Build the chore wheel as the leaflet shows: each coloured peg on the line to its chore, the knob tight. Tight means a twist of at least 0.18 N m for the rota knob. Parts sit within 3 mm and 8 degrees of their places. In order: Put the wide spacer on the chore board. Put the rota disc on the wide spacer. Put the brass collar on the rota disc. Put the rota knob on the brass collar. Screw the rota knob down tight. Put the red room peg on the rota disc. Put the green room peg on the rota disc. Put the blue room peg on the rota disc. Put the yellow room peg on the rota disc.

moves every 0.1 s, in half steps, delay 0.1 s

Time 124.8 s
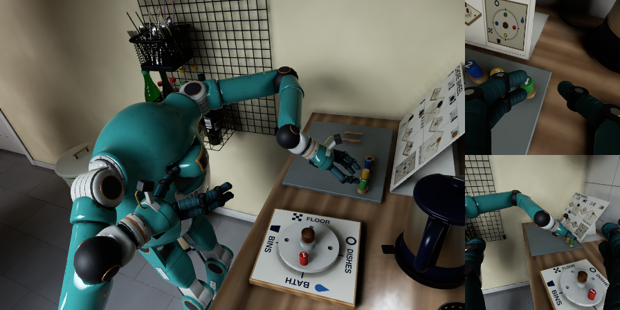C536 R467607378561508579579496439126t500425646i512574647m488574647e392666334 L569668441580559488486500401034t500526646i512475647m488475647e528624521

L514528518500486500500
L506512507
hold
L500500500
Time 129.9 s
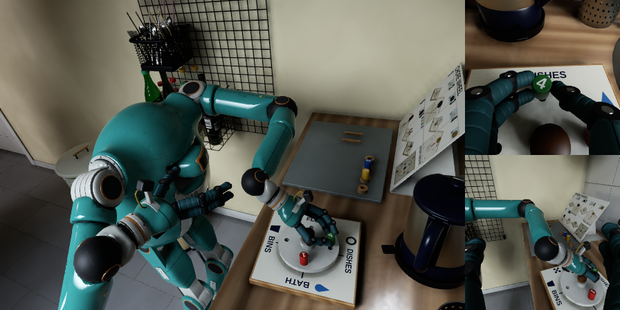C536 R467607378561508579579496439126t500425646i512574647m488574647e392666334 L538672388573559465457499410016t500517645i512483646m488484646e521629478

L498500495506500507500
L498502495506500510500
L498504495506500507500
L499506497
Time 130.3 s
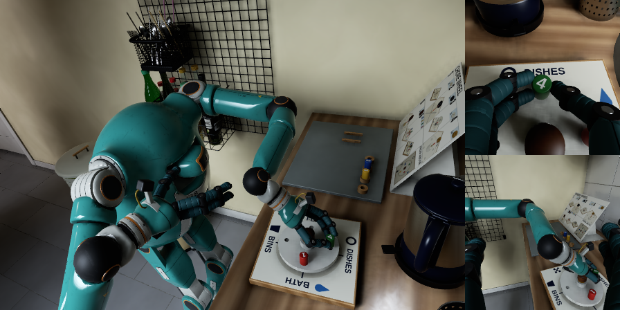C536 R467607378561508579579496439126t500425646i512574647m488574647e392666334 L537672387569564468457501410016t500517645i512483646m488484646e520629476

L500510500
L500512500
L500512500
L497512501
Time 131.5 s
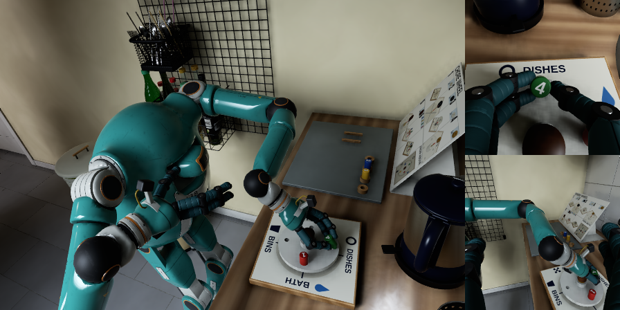C536 R467607378561508579579496439126t500425646i512574647m488574647e392666334 L537674387569565468457501410013t500515645i512484646m488486646e520629476

L500482500
L500486500
L500492500
hold
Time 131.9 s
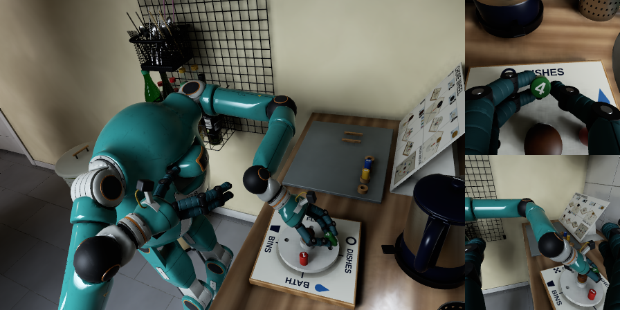C536 R467607378561508579579496439126t500425646i512574647m488574647e392666334 L537671387569565468457501410013t500515645i512484646m488486646e520628476

hold
L500500500503500508500
L502500501507500514500
L504500500508500521500
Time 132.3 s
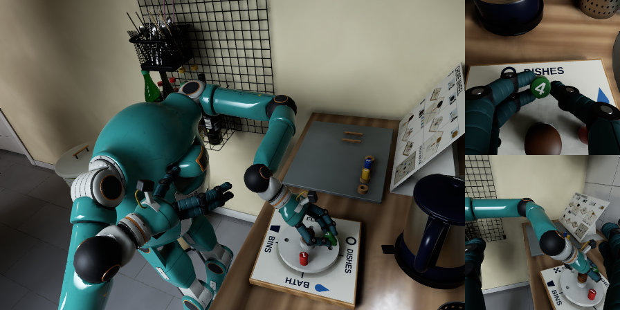C536 R467607378561508579579496439126t500425646i512574647m488574647e392666334 L537671387567568469457501410013t500515645i512484646m488486646e520627476

L503500499511500528500
L503500499512500530500
L503500499513500533500
L503502499513500533500
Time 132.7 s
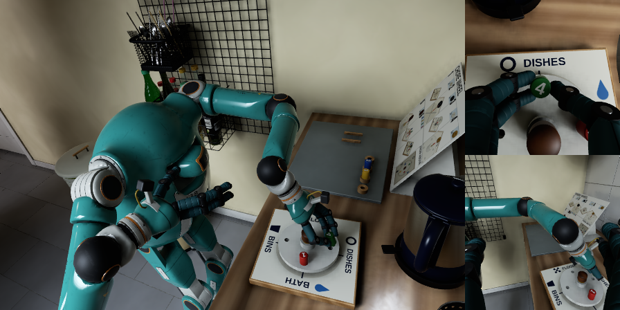C536 R467607378561508579579496439126t500425646i512574647m488574647e392666334 L537671387553581474457500410013t500515645i512484646m488486646e520626475

L503502499512500530500
L503502499509500524500
L502500501506500516500
L502500501
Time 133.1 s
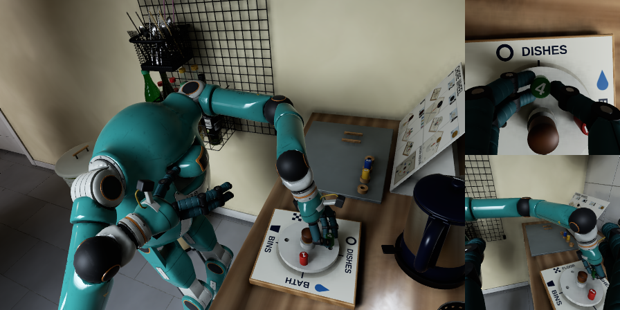C536 R467607378561508579579496439126t500425646i512574647m488574647e392666334 L537672387532593483457498410013t500515645i512484646m488486646e518625471

L500500500501500503500
hold
hold
hold
L503504499502500501500
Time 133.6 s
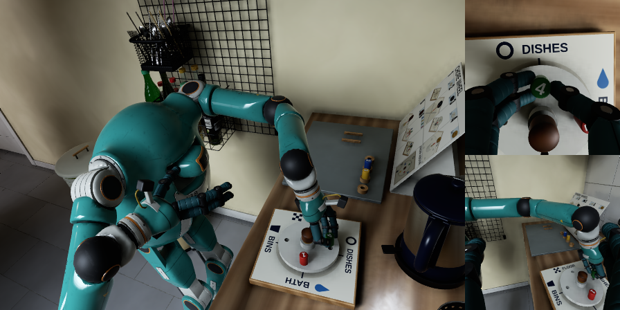C536 R467607378561508579579496439126t500425646i512574647m488574647e392666334 L537672387530594483457498410013t500515645i512484646m488486646e517625471

L504508500503500504500
L503510499
L500510500
L500510500
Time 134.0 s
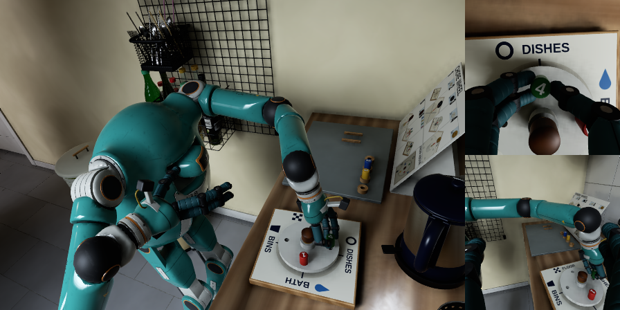C536 R467607378561508579579496439126t500425646i512574647m488574647e392666334 L538673387528595485457498410013t500515645i512484646m488486646e517626470

L500510500
L500510500
L500508500
L500508500
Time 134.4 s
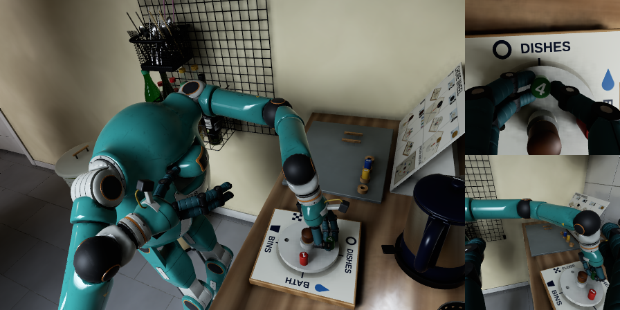C536 R467607378561508579579496439126t500425646i512574647m488574647e392666334 L538675387528595485457498410013t500515645i512484646m488486646e517627470

L500508500
L500506500
hold
hold
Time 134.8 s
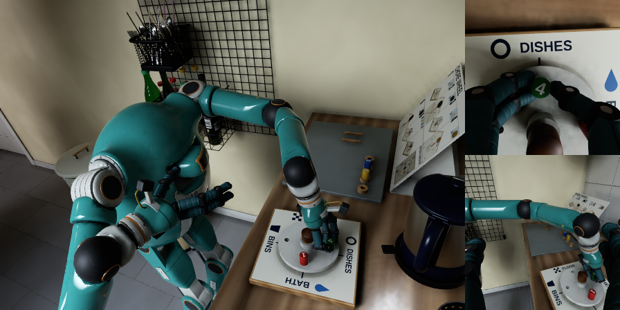C536 R467607378561508579579496439126t500425646i512574647m488574647e392666334 L538677387528595485457498410013t500515645i512484646m488486646e517628470

Lt500496498i500505498m500502499
Lt500499500i500502500m500501500
Lt500501500i500499500m500499500
Lt500502500i500498500m500498500
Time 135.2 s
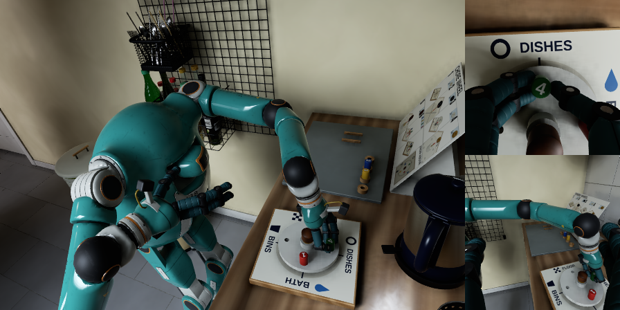C536 R467607378561508579579496439126t500425646i512574647m488574647e392666334 L538677387528595485457498410014t500516645i512484647m488486646e517628470

Lt500503500i500497500m500496500
Lt500504500i500496500m500495500
Lt500508500i500493500m500492500
Lm500493500
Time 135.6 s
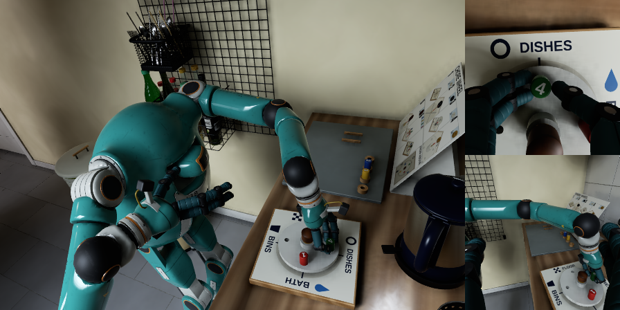C536 R467607378561508579579496439126t500425646i512574647m488574647e392666334 L538677387528595485457498410021t500519645i512481647m488482646e517628470

hold
hold
L500496500
L500480500
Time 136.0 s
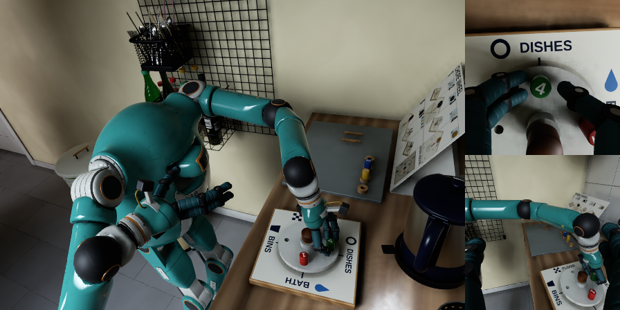C536 R467607378561508579579496439126t500425646i512574647m488574647e392666334 L538677387528595485457498410033t500526645i512475647m488476646e517628470

L504460506
L517450530498500495500
L532452559495502491500
L544466581494504488500
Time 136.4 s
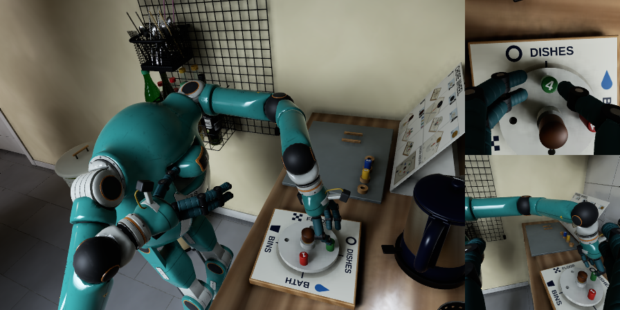C536 R467607378561508579579496439126t500425646i512574647m488574647e392666334 L539670389530594484457498410034t500526645i512475647m488475646e518624473

L547484591493504486500
L548498594493504483500
L549502592491504482500
L550504595491504482500
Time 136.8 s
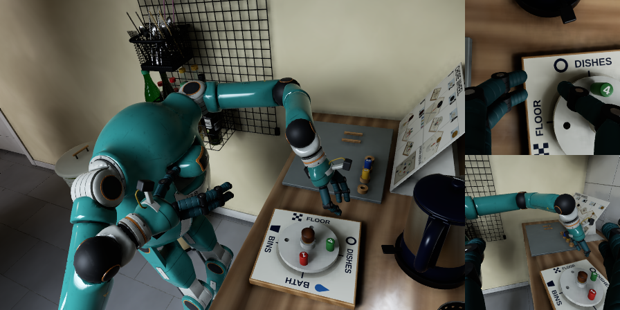C536 R467607378561508579579496439126t500425646i512574647m488574647e392666334 L551665411542588477454499411034t500526645i512475647m488475646e527623496

L550504595492506480500
L548506594490506480500
L550508595490506480500
L550510595490504480500
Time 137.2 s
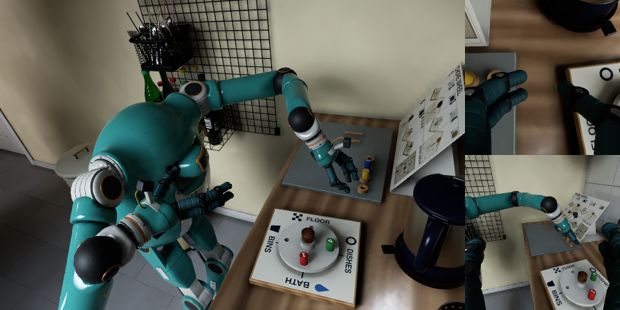C536 R467607378561508579579496439126t500425646i512574647m488574647e392666334 L562666432553578468450499413034t500526645i512475647m488475646e528625522

L551510593489504481500
L551512593489504481500
L548514594490504484500
L549516592491504487500
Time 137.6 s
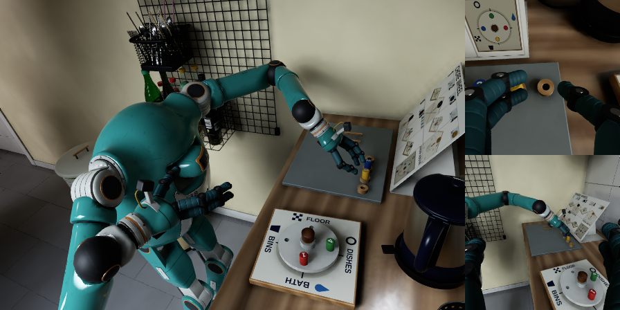C536 R467607378561508579579496439126t500425646i512574647m488574647e392666334 L572667450562568461447500415034t500526645i512475647m488475646e522626546

L547516587491504487500
L536520568494502490500
L523520544496500494500
L512512521499500497500
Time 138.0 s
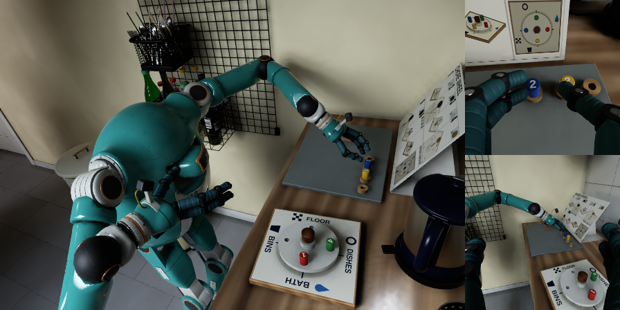C536 R467607378561508579579496439126t500425646i512574647m488574647e392666334 L583672469567559456445500416034t500526645i512475647m488475646e513625561

hold
hold
hold
L506514496
L512526494
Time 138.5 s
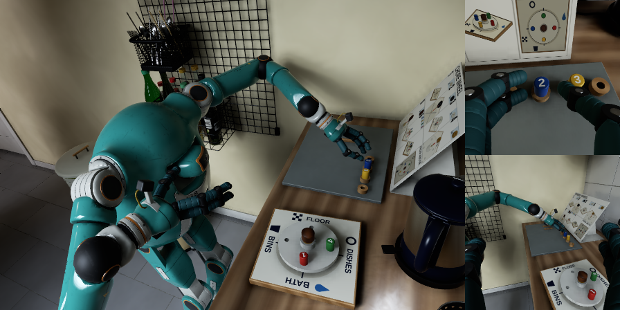C536 R467607378561508579579496439126t500425646i512574647m488574647e392666334 L584672471568559455445500416034t500526645i512475647m488475646e511626563

L514532493
L512528493
L510524494
L507518494
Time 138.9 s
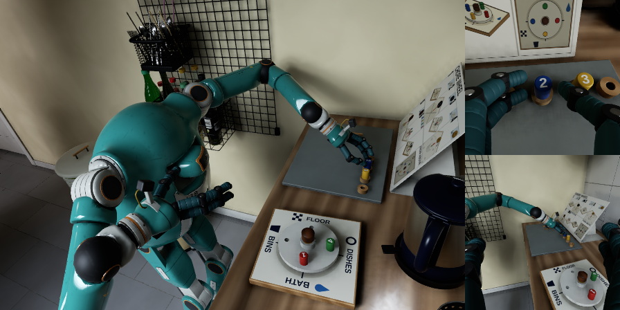C536 R467607378561508579579496439126t500425646i512574647m488574647e392666334 L587678469567559456445500416034t500526645i512475647m488475646e513630560

L504510497
hold
hold
hold
Lt500495500i500505500m500504500
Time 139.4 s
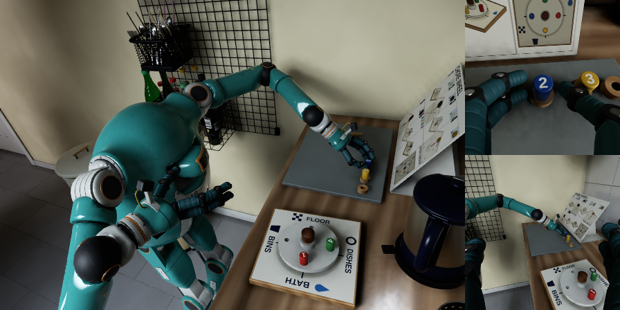C536 R467607378561508579579496439126t500425646i512574647m488574647e392666334 L587681469568559456445500416034t500526645i512475647m488475646e514632559

hold
Lt500495500i500505500
Lt500495500i500506500m500504500
Lt500496500i500505500m500504500
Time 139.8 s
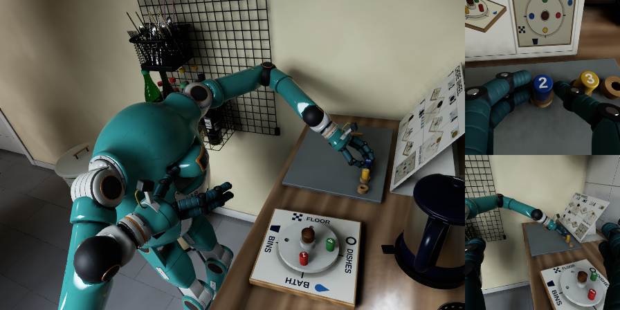C536 R467607378561508579579496439126t500425646i512574647m488574647e392666334 L587681469567559456445500416025t500521645i512479647m488479646e514632559

Lt500496500i500506499m500504500
Lt500501500i500506499m500504500
Lt500501500i500501500m500504501
Lm500504501
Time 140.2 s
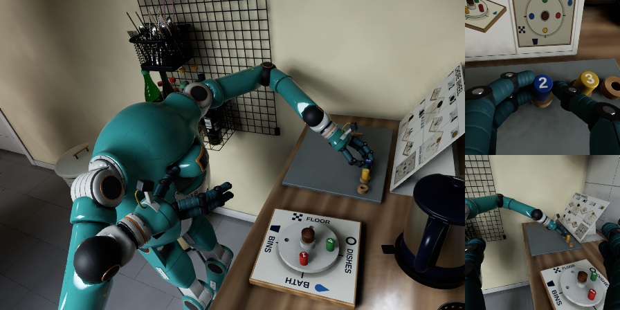C536 R467607378561508579579496439126t500425646i512574647m488574647e392666334 L587681469568559456445500416018t500518646i512484647m488483646e514632559

Li500499500m500505500
Lt500497499i500503499m500502499
Lt500493498i500506498m500504498
Lt500492497
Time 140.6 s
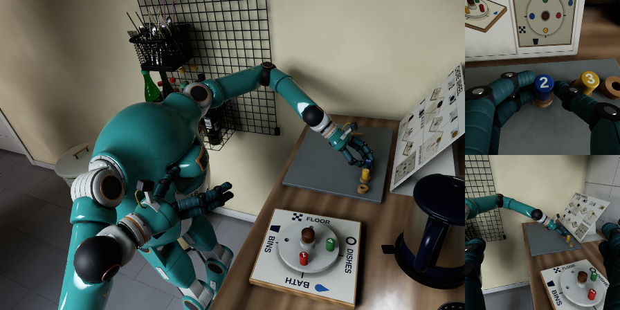C536 R467607378561508579579496439126t500425646i512574647m488574647e392666334 L587681469568559456445500416018t500520646i512484647m488485647e514632559

hold
Lm500505498
Li500506498m500506498
L500492500
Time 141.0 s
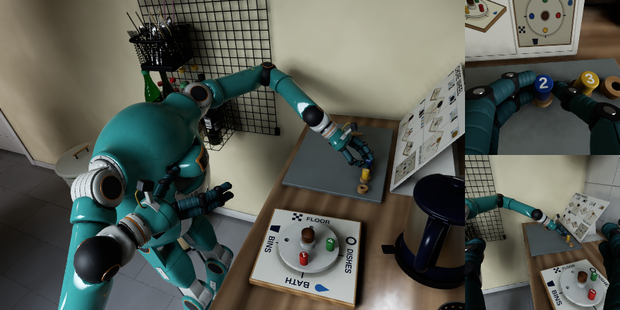C536 R467607378561508579579496439126t500425646i512574647m488574647e392666334 L587681469568559456445500416016t500518645i512485647m488485647e514632559

L500478500t500493498
L493460492500502500500
L480446477500506500500e501468498
L463446460500510500500e505470494
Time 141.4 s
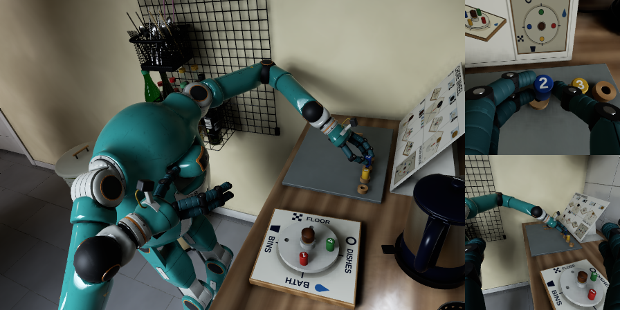C536 R467607378561508579579496439126t500425646i512574647m488574647e392666334 L586675467567559455444500417016t500518645i512485647m488485647e514629560

L449458445500514500500e509484486
L437474432500516500500
L435476427500518500500
L434492429501520503500
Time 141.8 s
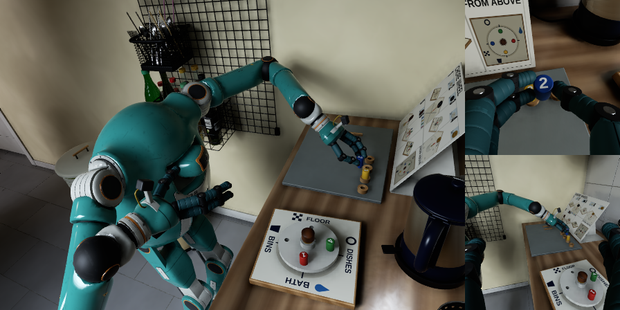C536 R467607378561508579579496439126t500425646i512574647m488574647e392666334 L574666454562559448435500424016t500518645i512485647m488485647e516625557

L434490429500520500500
L432494428498520499500
L432496428498520499500e521508455
L432498428500522500500
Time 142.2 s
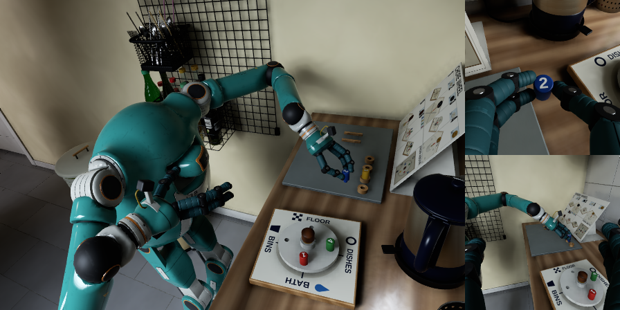C536 R467607378561508579579496439126t500425646i512574647m488574647e392666334 L559665438553559439425500434016t500518645i512485647m488485647e520628549

L433502426499522502500
L433504426499520502500
L432508428500518500500
L433512431500516500500
